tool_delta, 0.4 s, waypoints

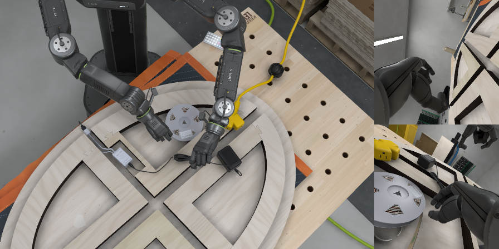R 24 1576 620, 27 96 1, 63 -17 -76, 12, tips 13 27 104, 19 51 105, 5 51 105, -8 34 55, -18 33 50. L 135 1435 453, 2 73 -68, 63 52 57, 29, tips 13 -10 91, 13 -68 92, 5 -36 62, -9 -34 55, -18 -33 50. Camera 1643, 6 92 38, 100 -6 0

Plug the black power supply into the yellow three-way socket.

R500500500500500500501t500500500i500500500m500500500r500500500l500500500 L503544531463493481499t500500500i500500500m500500500r500499499l500500500
